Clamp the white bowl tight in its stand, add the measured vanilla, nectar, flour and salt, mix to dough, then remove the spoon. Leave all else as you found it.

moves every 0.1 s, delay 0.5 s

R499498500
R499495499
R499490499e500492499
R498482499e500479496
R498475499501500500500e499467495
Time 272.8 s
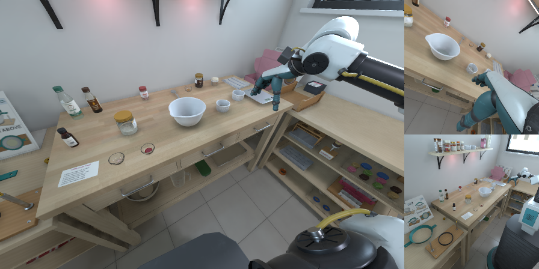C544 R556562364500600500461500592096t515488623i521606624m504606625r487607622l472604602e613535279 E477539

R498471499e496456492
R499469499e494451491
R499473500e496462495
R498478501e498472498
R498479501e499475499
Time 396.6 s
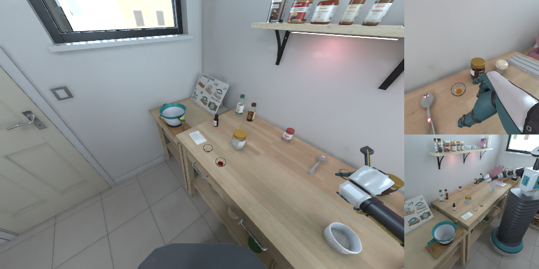C542 R668639334516580558597499476062t515494625i515600625m507543574r490540566l479539559e619588234 E500541

R499498500
hold
hold
hold
hold
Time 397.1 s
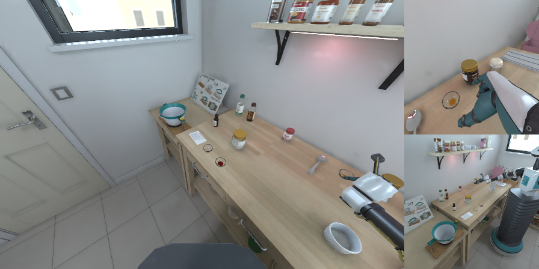C542 R675642331523575562594500465062t515494625i515600625m507543574r490540566l479539559e616593234 E500541

hold
R499497500
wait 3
R502501507500504499500t501504500i500495500
R504506516500508499500
R505514525500510500500t500504500i500496500
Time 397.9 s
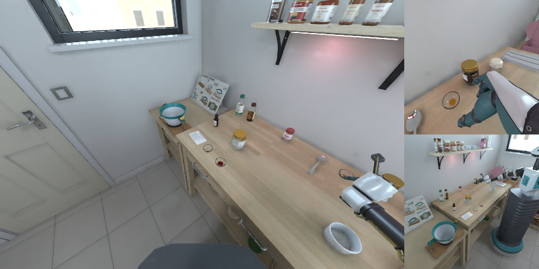C542 R675641331523575562594500465062t515494625i515600625m507543574r490540566l479539559e616593234 E500541

R506518530500510500500i500498500
R506521529500507500500t500514501i500486501m500500498r500501498l500500499
R506521524500504500500t500506501i500494501m500500499r500501500l500499500
R506517515t500514500i500487500m500500498r500500498l500500498
R504511508t500493499i500508499m500500501r500500501l500500501
R502505503
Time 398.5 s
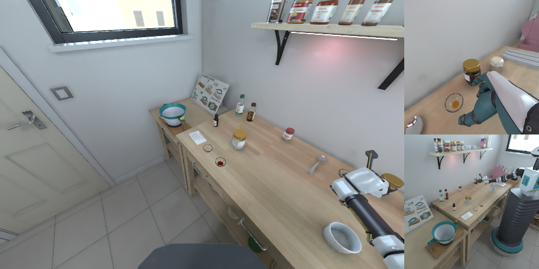C542 R678644337528575560590500457055t515499625i515594626m507543574r490540566l479539559e607606245 E500541

Rt500490499i500510499
Rt500496499
Rt500499500
hold
hold
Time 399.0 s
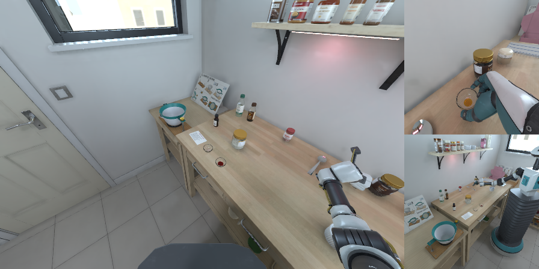C542 R681654347532575557587500451039t515509625i515584626m507543573r490540564l479539558e595611266 E500541

hold
R499498498
hold
hold
Ri500499500
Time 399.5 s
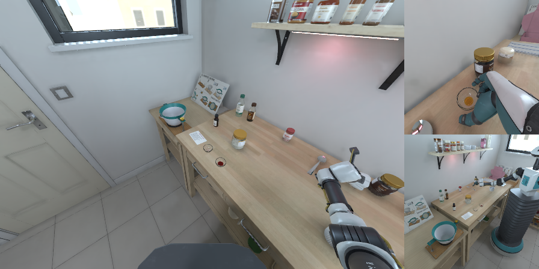C542 R682655348532575558587500451053t515500624i515594625m507543574r490541566l479539560e595611268 E500541

Rt500511500i500488500
hold
Rt500510500i500489500
Rt500509500i500494500
Rt500509500i500495500
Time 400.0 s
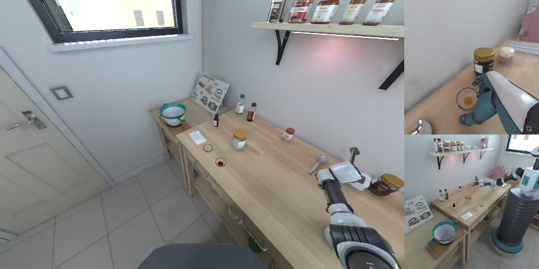C542 R682655347532575558587500451053t515500625i515594625m507543574r490541566l479539560e595611268 E500541

Rt500500499i500497500
Rt501504499i501491499m500500498r500500498l500500498
Rt501509499i501487498m500500497r500500497l501500497
Rm500500497r500500497
Rt501514499i501487499m500500497r500500497l501501497
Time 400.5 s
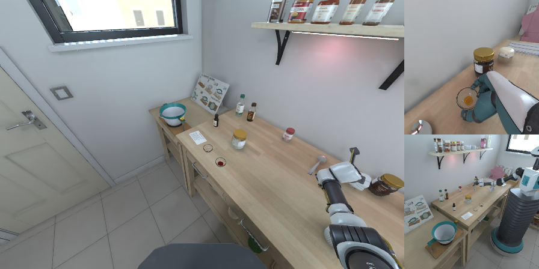C542 R682655347532575558587500451035t515512625i515581626m507543574r490541566l479539560e595611268 E500541

Rt501515499i501488499m500500497r500500497
Rm500500497r500500497l500500498
Ri501487498m500500497r500500497l500500498
hold
Rm500500497r500501497l500501498
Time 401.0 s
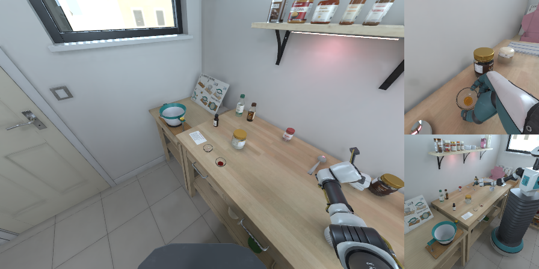C542 R682655347532575558587500451034t515511624i515578625m507543571r490540563l479539557e595611268 E500541

hold
hold
R498491498t500513498m500501498r499501499l500501499
R498483499
R497475500500499500500
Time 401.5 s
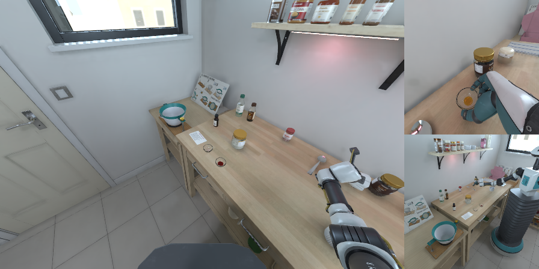C542 R682655347532575558587500451034t515512624i515578625m507543567r490540559l479540554e595611268 E500541

R494470503500497500500
R487467507500493500500
R481467512500490500500
R475470516500487500500
R472472518500486500500
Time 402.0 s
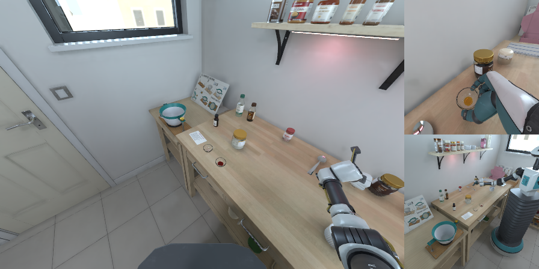C542 R681652347532575558587500451034t515512624i515578625m507544563r490542556l478541552e596611266 E500541

R471474519500485500500
R471473521500484500500
R471474520500484500500
R471474519500485500500
R474477517500487500500
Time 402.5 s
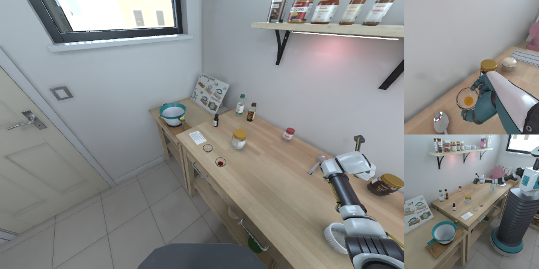C542 R674637352525575561593500463034t514512624i515578625m507544563r490542556l478542552e600609261 E500541

R477479516500488500500
R481483513500490500500
R485486510500492500500
R490490506501495501500
R493493503501497500500
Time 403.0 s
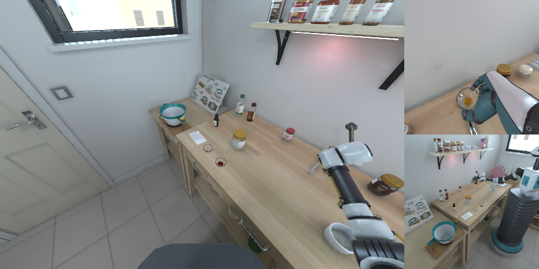C542 R659625362508575565599500489034t514512624i515578625m507544563r490542556l478542552e602608259 E500541

R496496501500498500500
hold
R499498499
hold
hold
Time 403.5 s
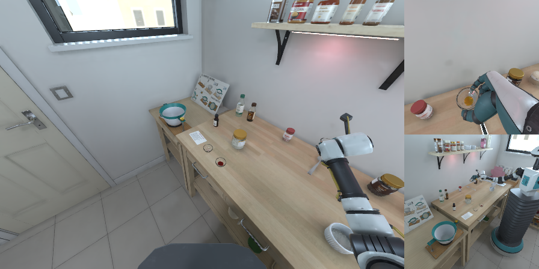C542 R651618369497575566600500504034t514512624i515578625m507544563r490542556l478542552e602607262 E500541

B502502503
B509506512
B519512524
B529519536
B536525546
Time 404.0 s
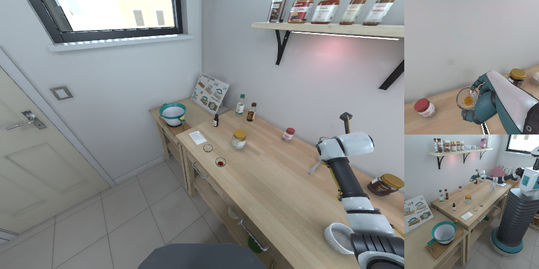C542 R650617369496575566600500506034t514512624i515578625m507544563r490542556l478542552e602607262 E500541

B540528552
B542530554
B541529553
B537526549
B531522542
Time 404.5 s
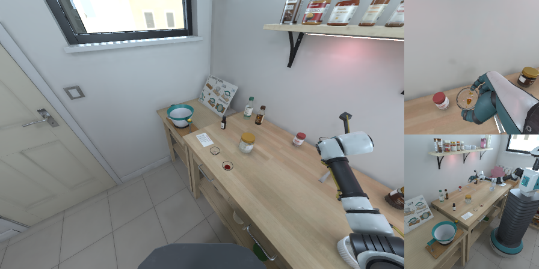C541 R649617370496575566600500506034t514512624i515578625m507544563r490542556l478542552e600607265 E500541

B525517533
B516511521
B507504509
B506501507
B513503514
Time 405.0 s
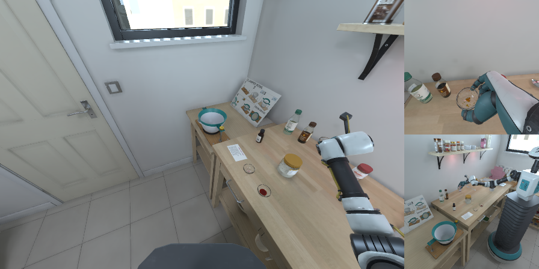C542 R650617368496576565600500506034t514512624i515578625m507544563r490542556l478542552e603607260 E500541

B522506525
B531508534
B538510542
B543512547
B544513548
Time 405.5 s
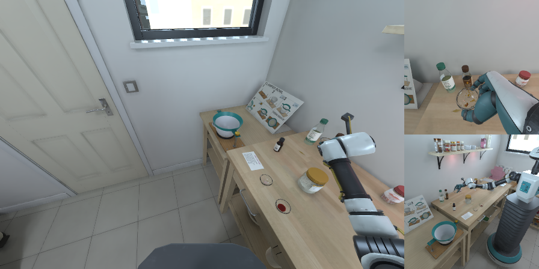C542 R651617368496575566600500506034t514512624i515578625m507544563r490542556l478542551e604606260 E500541

B543512548
B540511546
B537510541
B531508534
B523506526
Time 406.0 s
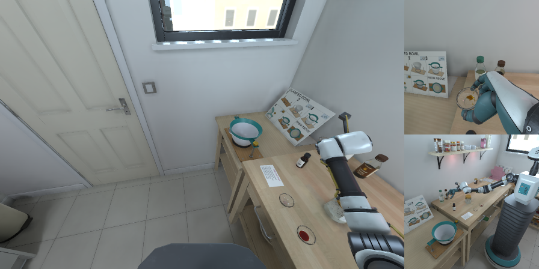C542 R649618370496575566600500506034t514512624i515578625m507544563r490542556l478542552e601607262 E500541

B513504515
hold
hold
hold
hold
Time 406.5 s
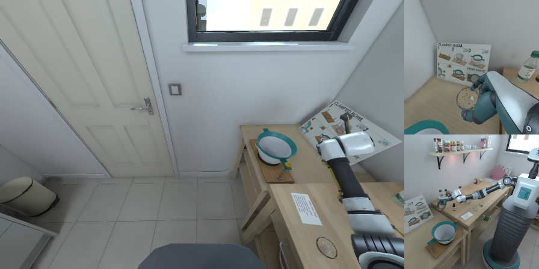C542 R650617368496576565600500506034t514512624i515578625m507544563r490542556l478542552e603606260 E500541

hold
hold
hold
hold
hold
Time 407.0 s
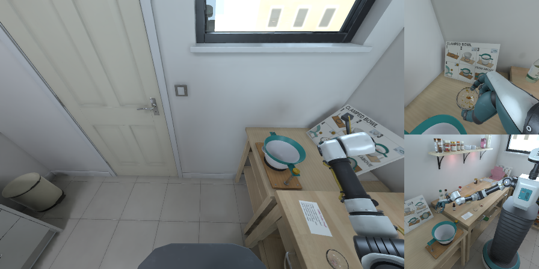C542 R650617369496575566600500506034t514512624i515578625m507544563r490542556l478542552e603606262 E500541

hold
hold
hold
hold
hold
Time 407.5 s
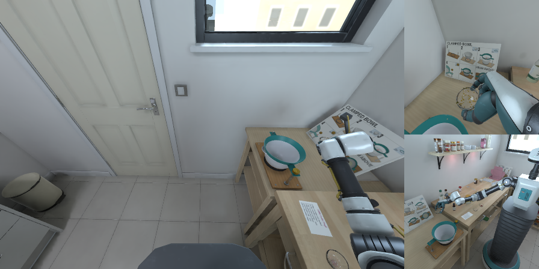C542 R650617369496575566600500506034t514512624i515578625m507544563r490542556l478542552e602607262 E500541

hold
hold
hold
hold
hold
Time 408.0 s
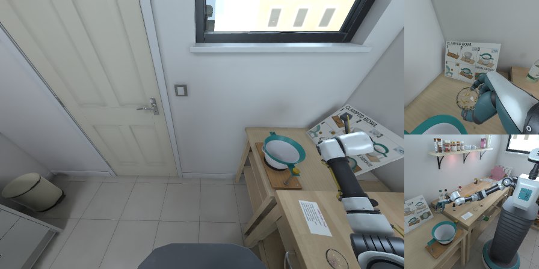C542 R650617369496575566600500506034t514512624i515578625m507544563r490542556l478542552e602607262 E500541

R493500502500497500500
R486503505500493500500
R479508509500489500500
R474510511501487500500
R471511512501485500500
